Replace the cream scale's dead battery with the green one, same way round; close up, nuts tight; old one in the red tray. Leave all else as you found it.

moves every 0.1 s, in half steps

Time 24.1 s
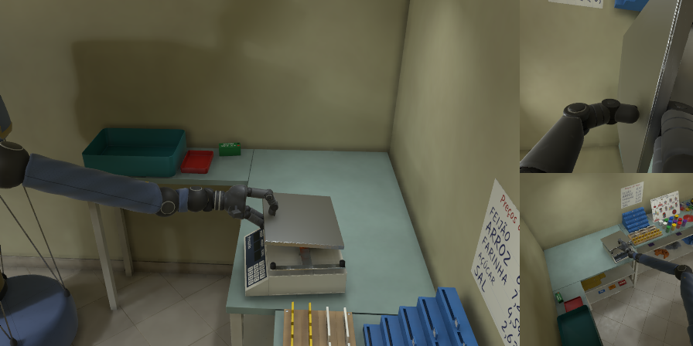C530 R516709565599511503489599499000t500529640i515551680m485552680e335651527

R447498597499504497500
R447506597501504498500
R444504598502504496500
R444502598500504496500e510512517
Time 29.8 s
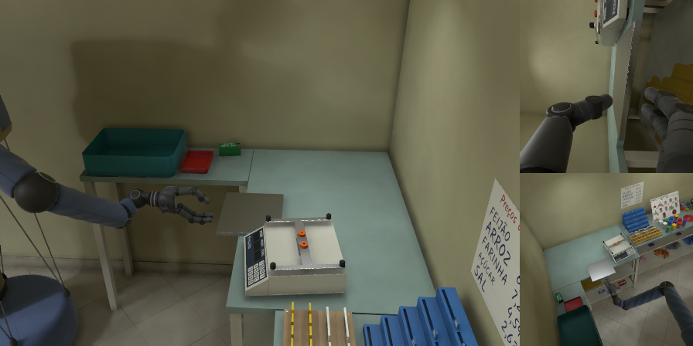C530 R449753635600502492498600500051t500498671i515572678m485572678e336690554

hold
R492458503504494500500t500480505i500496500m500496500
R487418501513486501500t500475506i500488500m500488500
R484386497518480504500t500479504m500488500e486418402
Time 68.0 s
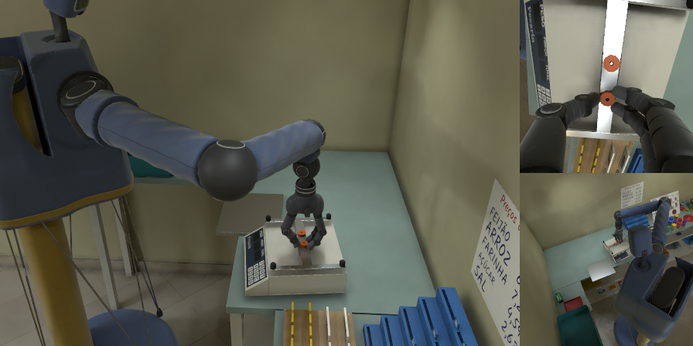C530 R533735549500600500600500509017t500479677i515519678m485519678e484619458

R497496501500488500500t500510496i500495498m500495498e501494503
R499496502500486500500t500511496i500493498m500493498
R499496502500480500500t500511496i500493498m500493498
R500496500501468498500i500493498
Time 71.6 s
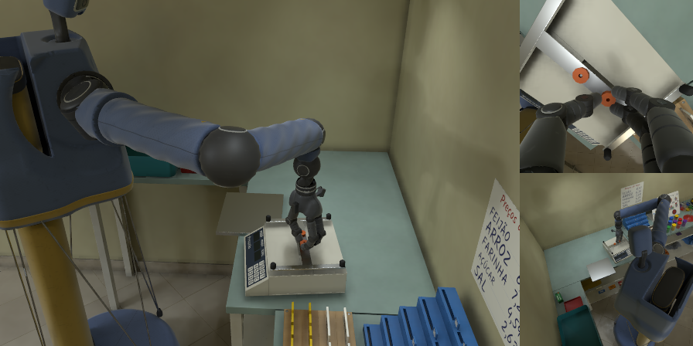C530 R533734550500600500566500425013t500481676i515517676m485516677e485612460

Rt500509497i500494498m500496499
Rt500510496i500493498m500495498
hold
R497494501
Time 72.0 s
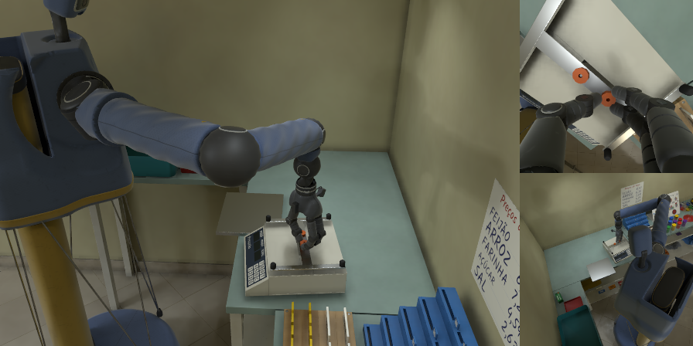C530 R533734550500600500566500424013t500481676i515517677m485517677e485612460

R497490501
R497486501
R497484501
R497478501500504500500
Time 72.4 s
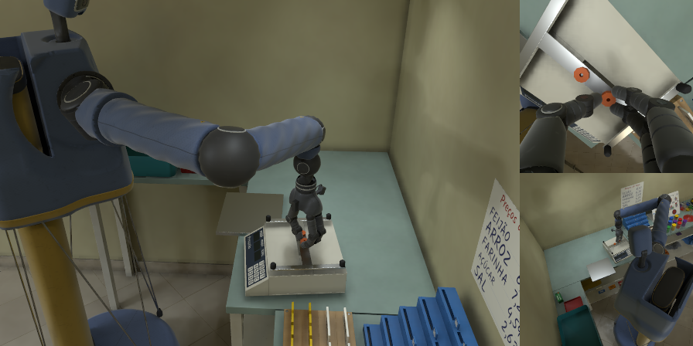C530 R533732550500600500565500424013t500482676i515517677m485517677e484612460

R502464501500514500500
R519460497500530500500
R553470495500554500500e510486511
R583486490500576500500e527484529
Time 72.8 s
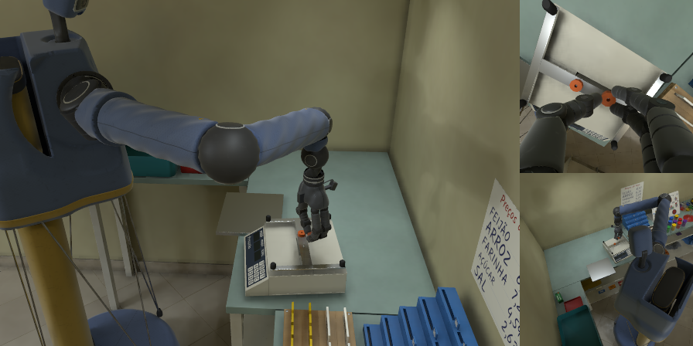C530 R541726549500600501540501408013t500482676i515517677m485517677e485610460

R606494487498588499500e536488538
R611498485498594499500e540490544
R614498484500596500500e541492546
R612502484501596498500e545500552
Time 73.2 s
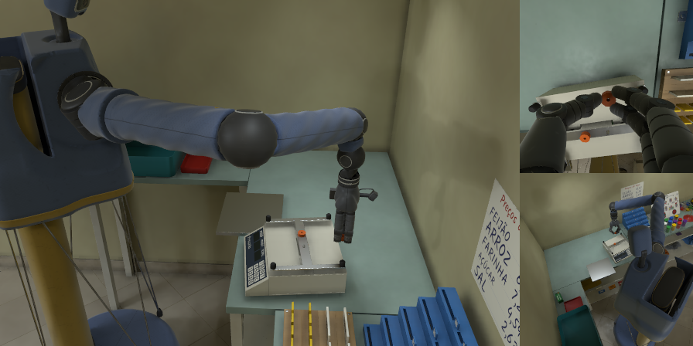C530 R565726546499600501472500404013t500482676i515517677m485517677e493607470

R609520485499594497500e548510556
R606540487499588497500e552522562
R597560488499580497500e554532567
R584570489499570497500
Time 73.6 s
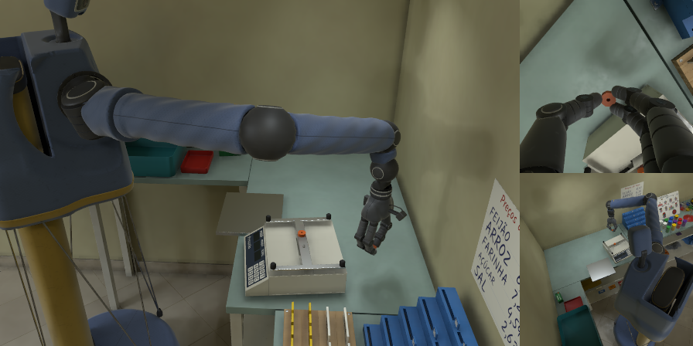C530 R588736543498600500421499438013t500482676i515517677m485517677e503610483

R568572490499558497500
R552570492500546496500
R531568494500532496500
R514564497499520497500
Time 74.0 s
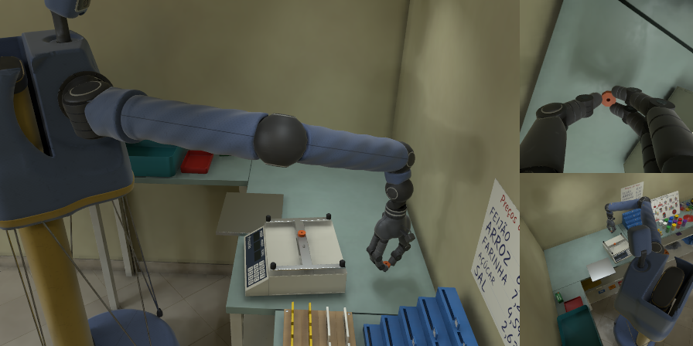C530 R598752542499600500406499465013t500482676i515517677m485517677e510619493

R503556499499512497500
R497542501499506497500
R497528503
R497516501501502498500
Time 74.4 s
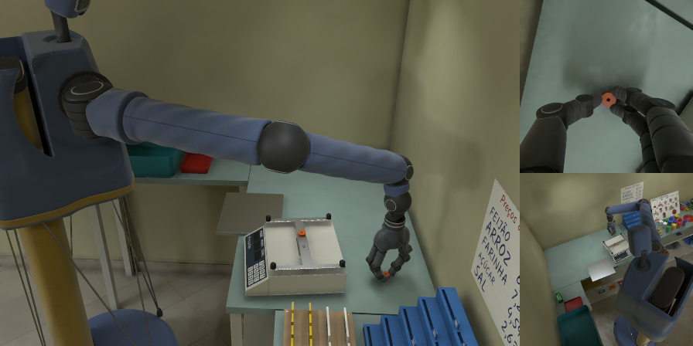C530 R598760542500600500405500469013t500482676i515517677m485517677e511625495

R497506501
Rt500509497i500491497
hold
hold
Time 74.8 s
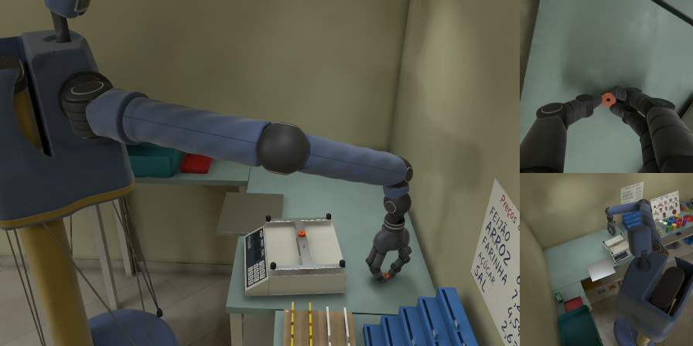C530 R598761542500600500405500470013t500482676i515517677m485517677e511625495

Rt500506498i500495498m500497499
Rt500501500i500499500m500499500
Rt500499500i500501500m500501500
Rt500498500i500503500m500503500
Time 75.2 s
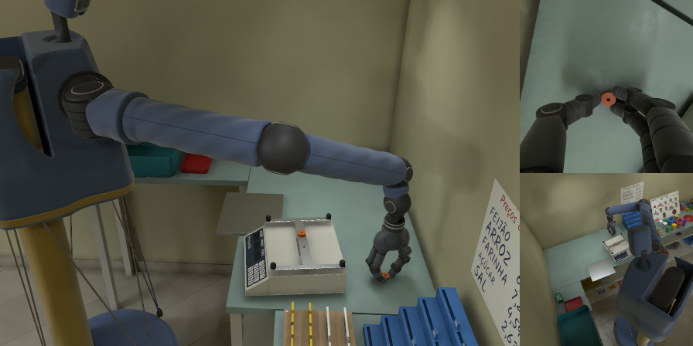C530 R598761542500600500405500470016t500480677i515519677m485518677e511625495

Rt500497500i500504500m500504500
Rt500496500i500504500m500504500
Rm500504500
Rt500497500
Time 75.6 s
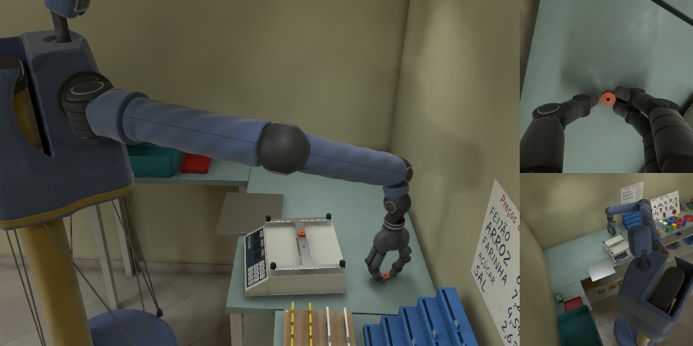C530 R598761542500600500405500470024t500476677i515523677m485522677e511625495

hold
Ri500501500
Rt500499500m500501501
Ri500502501
R497486501t500499500e505496509
R496466500500504500500m500501500e502484505
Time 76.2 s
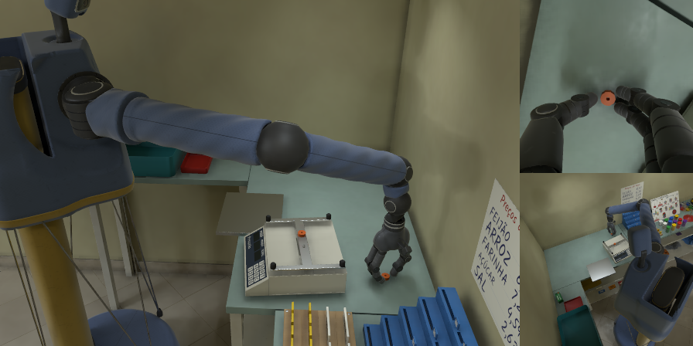C530 R598760542500600500405500470028t500474677i515525678m485524678e511625495

R492442503500512500500e496480494
R480418506500524500500
R462406512500536500500
R437404520500552500500
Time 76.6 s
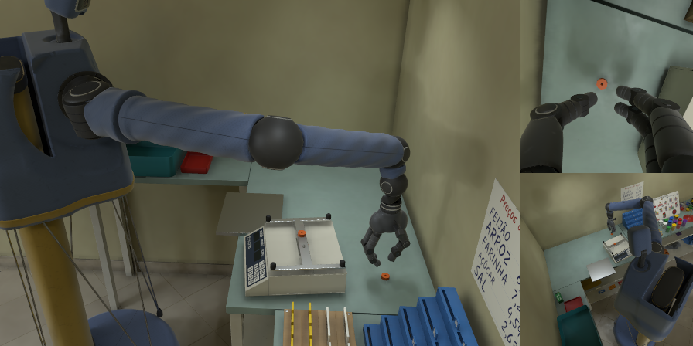C530 R593743544501600500400501490029t500474677i515525678m485525678e507618488

R418414527499564502500
R408428532501570503500e470484459
R405442533501574503500
R405458533501576503500
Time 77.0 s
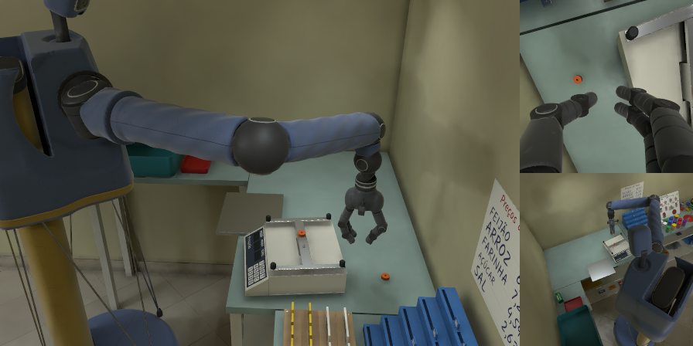C530 R574729550502600500409501541029t500474677i515525678m485525678e499615477

R405472533500576504500
R407482533500576504500
R407486533501576503500e482506477
R405490533501576503500e483500479
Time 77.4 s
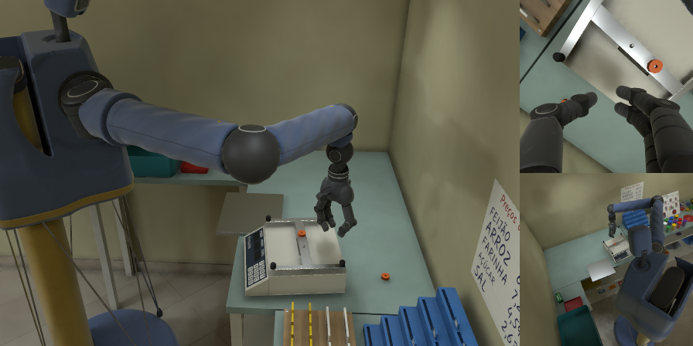C530 R555726556501600500444501583029t500474677i515525678m485525678e495616470

R405490533501576503500e487490485
R409492532501572503500e491490492
R422492529501564503500e491496490
R433494523501554503500e494506493
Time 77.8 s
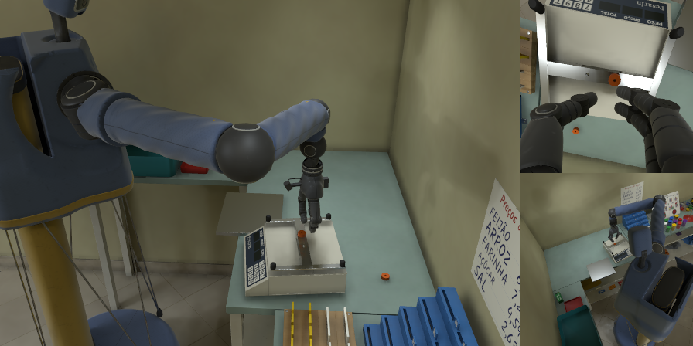C530 R538725561501600500490501600029t500474677i515525678m485525678e492614468

R456496516501542503500e496508494
R472502510501532503500e496504494
R485502504502518501500
hold
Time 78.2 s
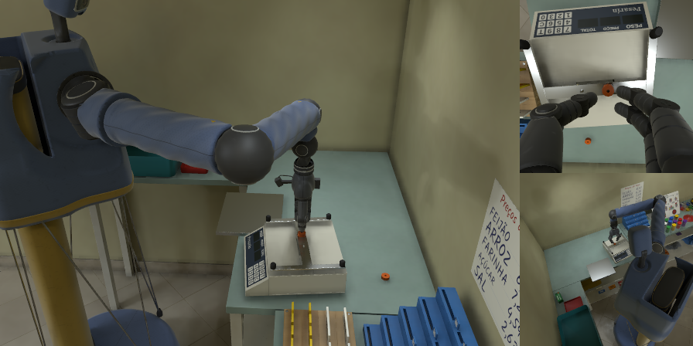C530 R533725563501600500510500600029t500474677i515525678m485525678e491615467

hold
R497500501
R499514502
R498528504499500502500
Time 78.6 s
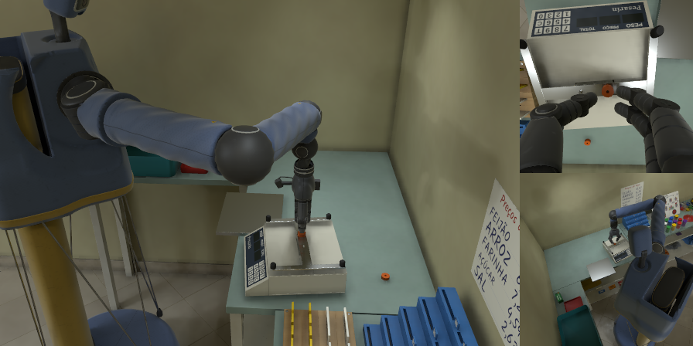C530 R533727563500600500509500600029t500474677i515525678m485525678e492615467

R497534503
R497532501
R497526501
R497516501
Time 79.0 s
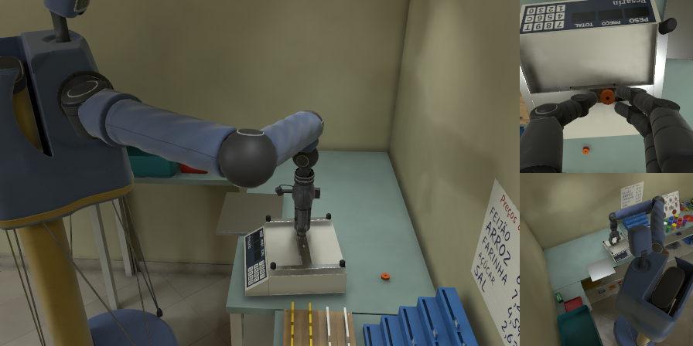C530 R533734563499600500510500600029t500474677i515525678m485525678e493618468

R497506501
hold
hold
hold
R497498501500498500500t500505500i500494500m500495500
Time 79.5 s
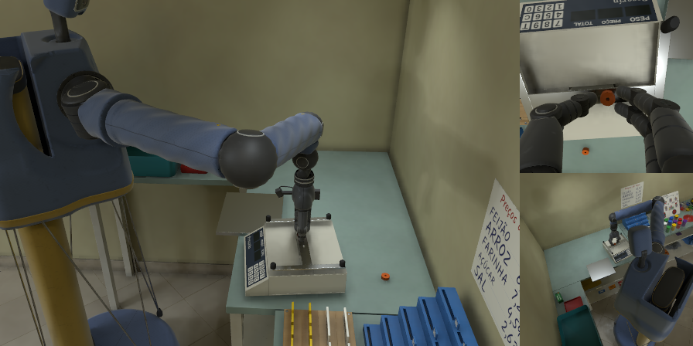C530 R533735563499600500509500600028t500474677i515525678m485525678e493618469

R497498501500496500500
R497496501500494500500t500505500i500494500m500495500
R497496501501490498500t500502500i500499500m500499500
R497498501501488498500t500506498i500495498m500495498
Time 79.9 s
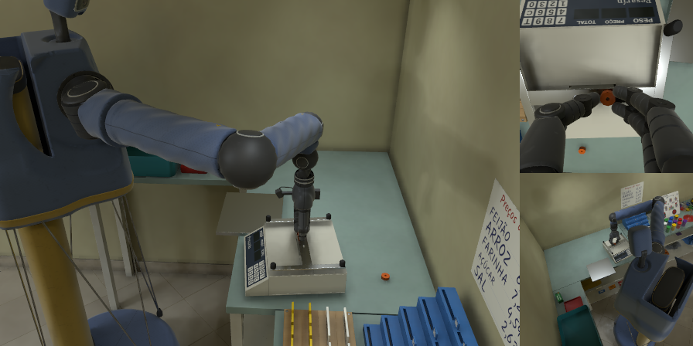C530 R533735563500600500504500600019t500479677i515520678m485520678e493618468

R497498503500484500500t500512495i500491496m500491497
R497496503498466499500
R499496502498446499500t500511496i500491497e503496503
R499496502500424500500t500513495i500491497m500492497
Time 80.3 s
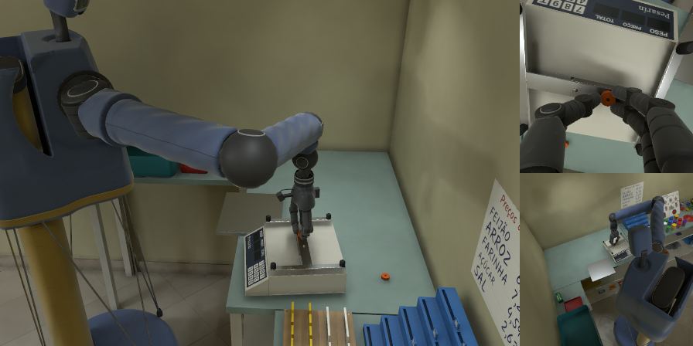C530 R533735563500600500474500596015t500480676i515518677m485518677e493618469

R498496504500412500500t500514495i500489497m500490497e501494503
R498496504500406500500t500516494i500488496m500489496
R498496504500404500500
R498496504500410500500e499496497
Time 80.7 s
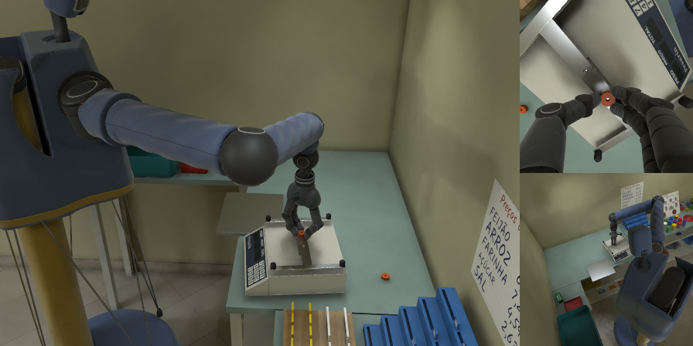C530 R533735564499600500418500558014t500481676i515517677m485517677e494617469

R497496503501442498500
hold
R497496501
hold
Rt500512495i500492497m500493497
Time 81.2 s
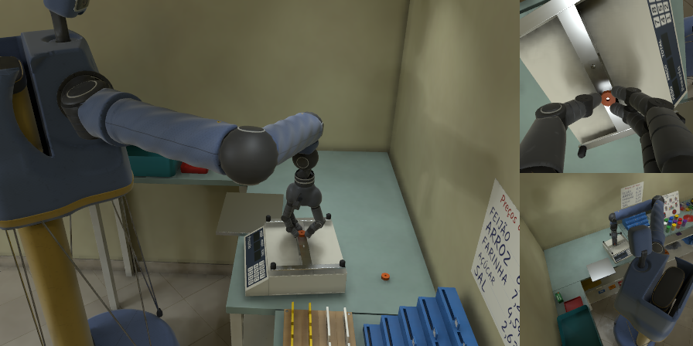C530 R534735564500600500410500543014t500481676i515517677m485517677e494616469

R497494501500502500500t500504499i500497499m500497499
R496492500500504500500t500499500i500501500m500501500
R496490500500508500500t500498500i500502500m500502500
R497488501500516500500t500497500i500503500m500502500
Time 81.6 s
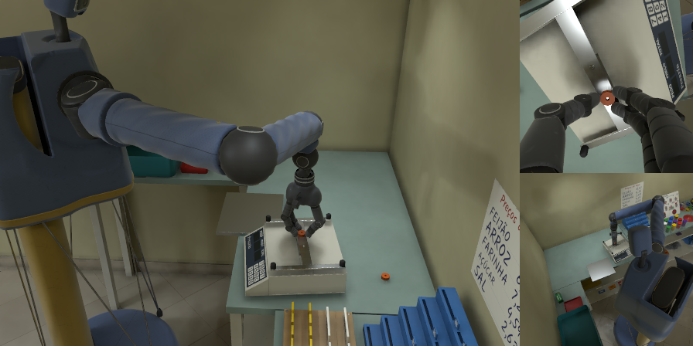C530 R533734564500600500412500547018t500479676i515519678m485519677e493616469

R497492501500546500500
R496496500500578500500i500503500m500502500e498502499
R496498500500594500500m500502500
R497496501500598500500t500499500i500502500m500502500
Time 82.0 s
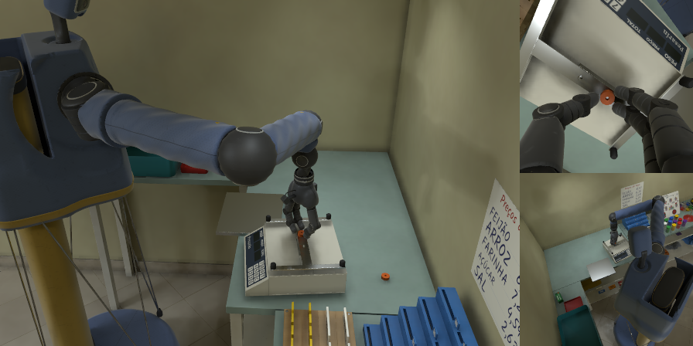C530 R533734563500600500450500587022t500477676i515522678m485521677e493616469

R497496501500598500500e498506495
R496498500500598500500
R496496500500598500500
R496498500500598500500m500501500e499506497
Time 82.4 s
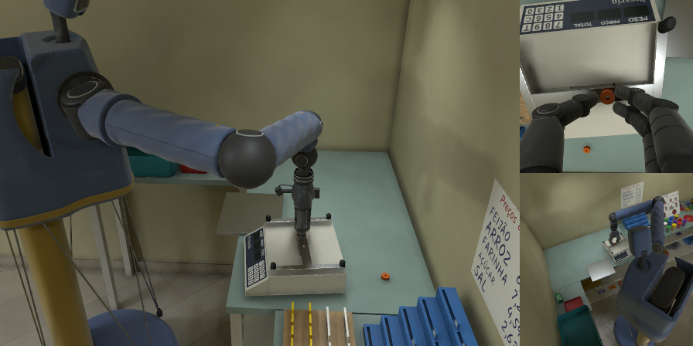C530 R533734563500600500520500598024t500476676i515523678m485522677e493618468

R496496500502598501500m500501501
R495496502502598501500
R495498502500598500500e500504500
R497498503500598500500
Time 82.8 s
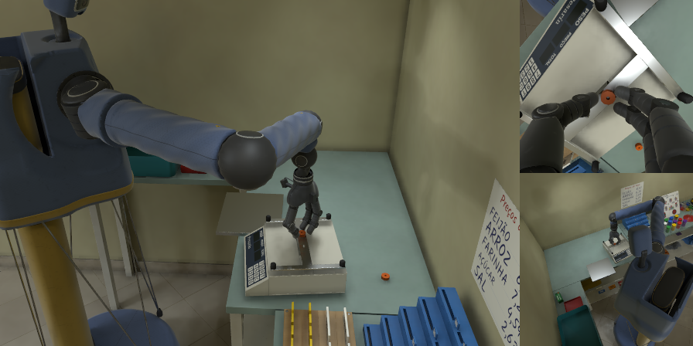C530 R533734564500600500580500560024t500476676i515523678m485523678e493619468

R498498504500598500500
R497502503500598500500e500510500
R497500503500574500500
R497498503500534500500
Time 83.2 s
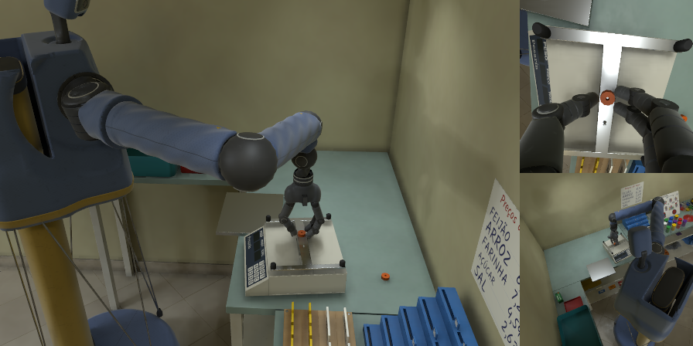C530 R532734564500600500600500505024t500476676i515523678m485523678e493620468

R497496501
hold
Rt500501500m500498500
Rt500505500i500496500m500494500
R499496502500498500500
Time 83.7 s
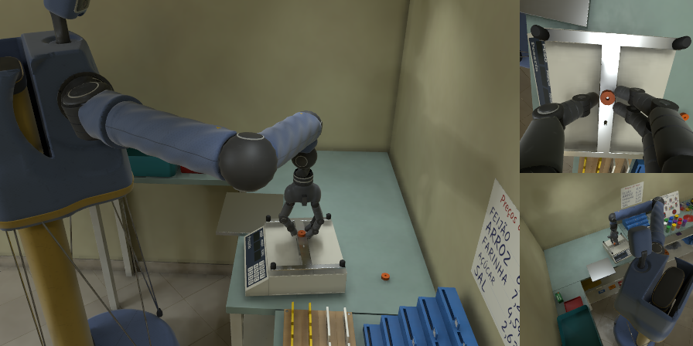C530 R532734564500600500600500505022t500477676i515522678m485521678e493620468

R499496502500494500500t500504500i500496500
R499496502501492498500t500501499i500500499m500499499
R497498501501490498500t500505498i500498499m500497498
R497498501500486500500t500509496i500495498m500494497
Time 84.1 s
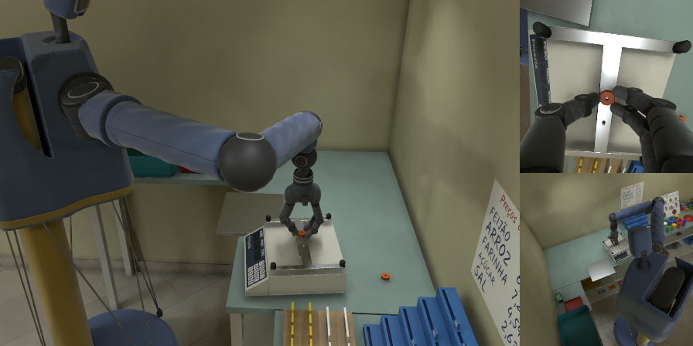C530 R533734564500600500599500510016t500479676i515519677m485517677e493620468

R497496501500478500500t500511496i500494498m500493497
R500496500500464500500e500492500
R500496500500442500500t500510496i500496499m500493498
R500496500500422500500i500496499
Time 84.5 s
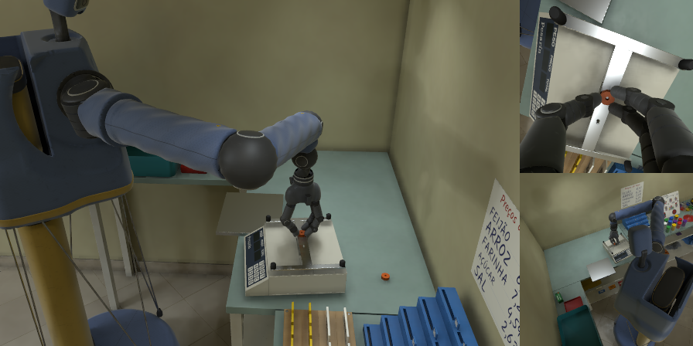C530 R533734564500600500593500536010t500481676i515515676m485514676e493618468

R498500499498408499500t500508497i500499500m500498500
R500500500499402497500t500503499i500502501m500502501e498498499
R500498500500402500500
R500498500500404500500
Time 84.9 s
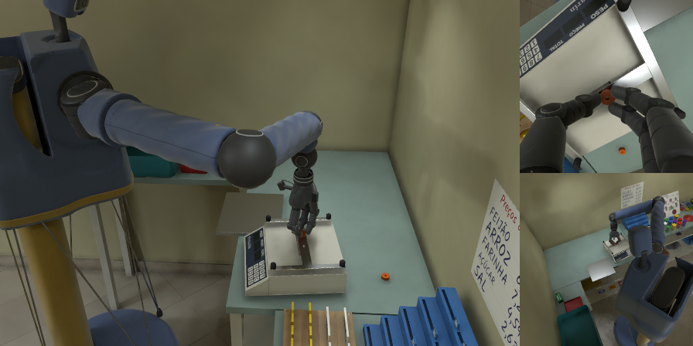C530 R533734563500600500549500587012t500481676i515516677m485514677e493618468

R500500500500404500500e501498503
R499500502498402499500
R499500502499402497500i500499500m500499500
R499500502500402500500e497498497
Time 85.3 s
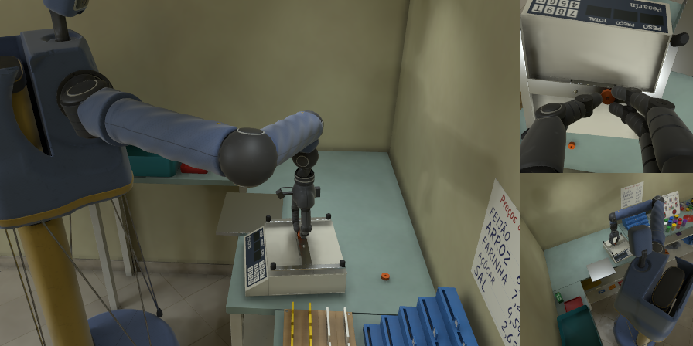C530 R533734563500600500481500598012t500482675i515517677m485515677e493617469

R499500502500402500500
R498500504498404499500t500502500
R498500504498404499500e504496502
R497500503500404500500
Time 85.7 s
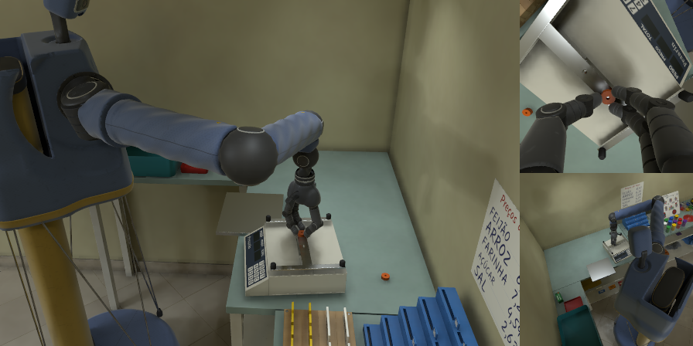C530 R534734564500600500422500562012t500482676i515517677m485515677e494616469

R497500501500404500500e497494497
R497500501501402498500t500503499i500497499
R497500503499400497500
R497500501498400499500e502496501
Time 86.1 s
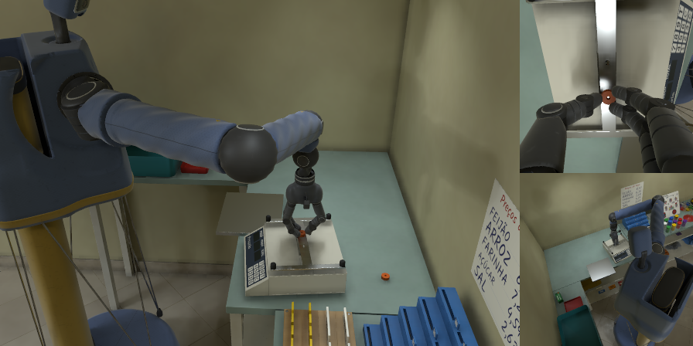C530 R534734564500600500400500496012t500482676i515518677m485515677e494616469

R497500501498400499500m500498500
R497500501500398500500e501494503
R496500500500398500500t500502500
R496500500498400499500
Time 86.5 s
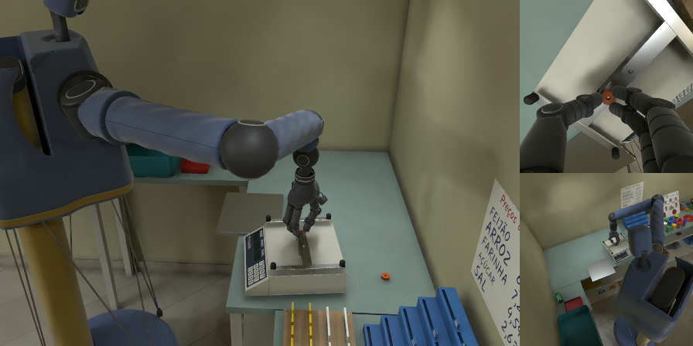C530 R534734565499600500429500429011t500482676i515518677m485515678e494614470

R496502500499400497500e498498499
R497500501501398498500
R498500499500400500500
R498502499498402499500e503496503
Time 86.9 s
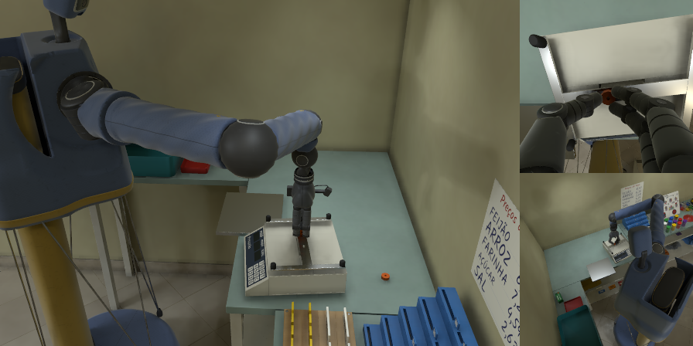C530 R533734565500600500495500400011t500482676i515517677m485515677e494613470

R498502499498402499500
R498500499498402499500
R498502499500404500500e498496499
R498502499501410498500
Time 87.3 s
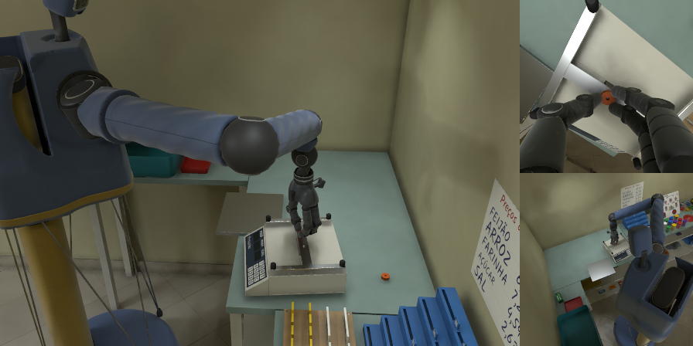C530 R533734564499600500561500421011t500482676i515516677m485515677e494611471

R498500499501442498500
Rm500499500
hold
hold
Rt500502500i500499500
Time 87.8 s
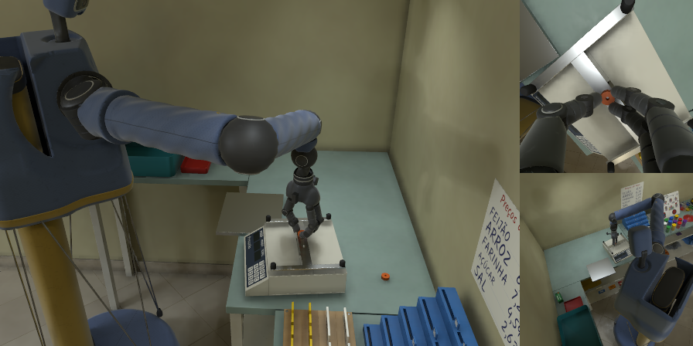C530 R533734564500600500579500439011t500481676i515516677m485515677e494611470

R500500500500504500500t500499500i500499500m500499500
R500498500500508500500t500498500i500502500m500502500
R499496502498516499500t500497500i500503500m500503500
R499496502498546499500t500497500i500505500m500505500
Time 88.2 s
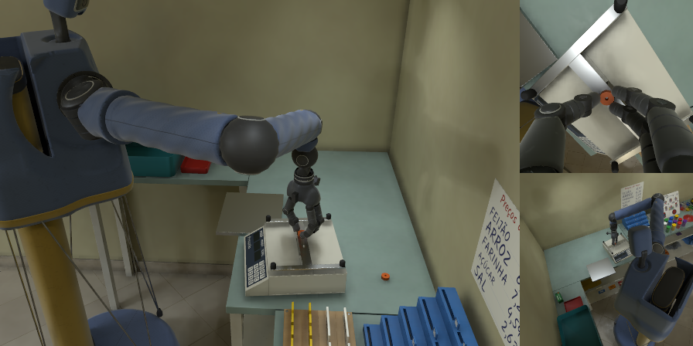C530 R533734564500600500573500431016t500478677i515518677m485516677e494611471

R499496502500576500500i500502500m500504500e500504500
R497496501500594500500i500501500m500503500
R497496501501598498500i500501500m500503500
R497498501500600500500t500499500i500502501m500503501e499508497
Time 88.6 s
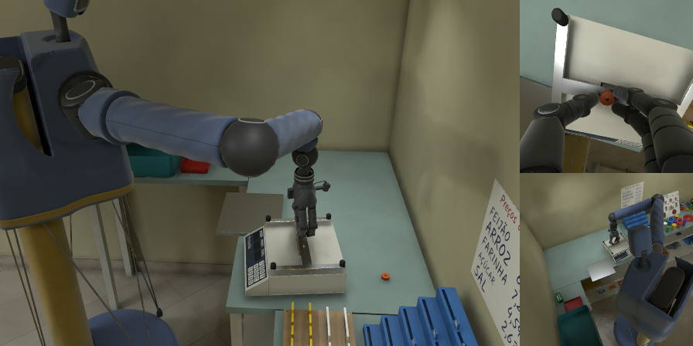C530 R533734564500600500513500401021t500477677i515520677m485520677e494612470

R499498502500600500500
R499496502500600500500i500502501
R497496501500602500500m500501500e498510495
R498496499500602500500
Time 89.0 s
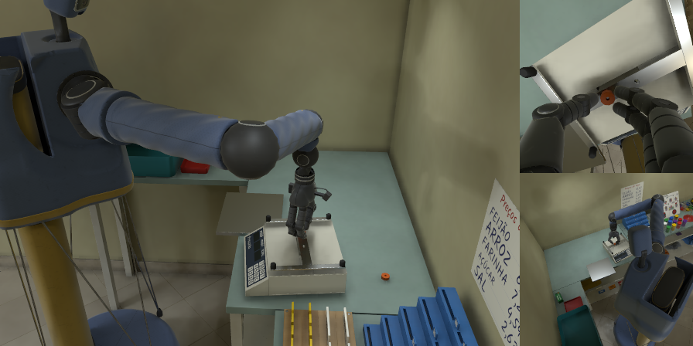C530 R533734564500600500443500418024t500476677i515522678m485522678e494614470

R498498499500598500500i500501500m500501500e496504494
R498498499500598500500
R498496499500600500500
R498496499500602500500e499506497
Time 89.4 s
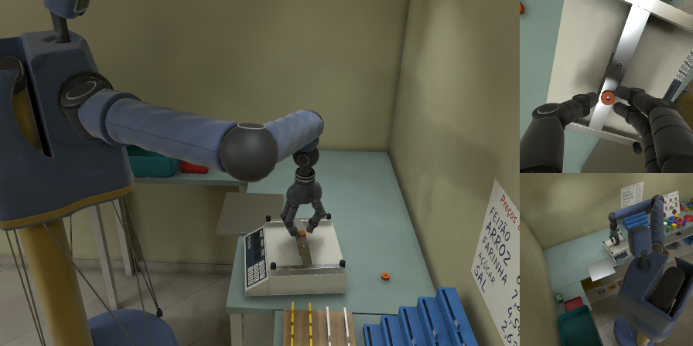C530 R534734564500600500403500477024t500476677i515523678m485523678e494615470

R498498499500600500500
R497498501500600500500
R496498498500598500500e497506497
R496496498500598500500
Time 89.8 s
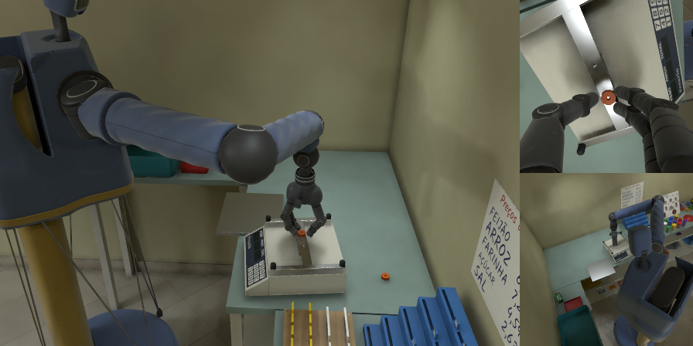C530 R534734563500600500412500548024t500476677i515523678m485523678e494616469

R496496500500598500500
R496496500500596500500e497506497
R496498500500596500500
R497496503500596500500
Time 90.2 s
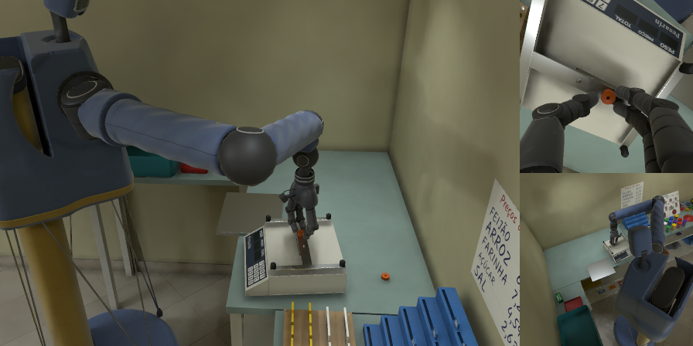C530 R533734563500600500465500594024t500476677i515523678m485523678e493617469

R495496502500596500500e499504497
R496496500500596500500
R496498500500596500500
R496498500500594500500e496508494
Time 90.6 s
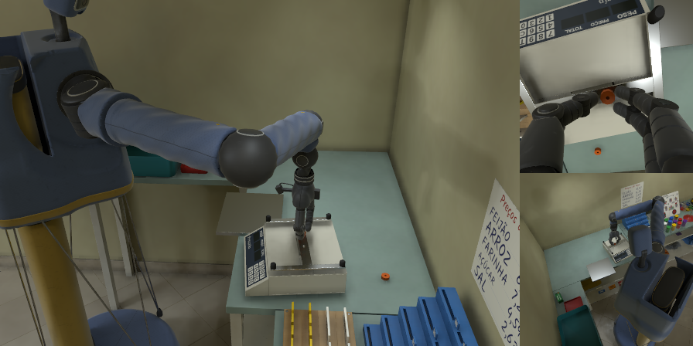C530 R533734563500600500534500594024t500476677i515523678m485523678e493618468

R497496503500594500500
R497496503500596500500
R497496503500598500500e498504495
R497500503502596501500
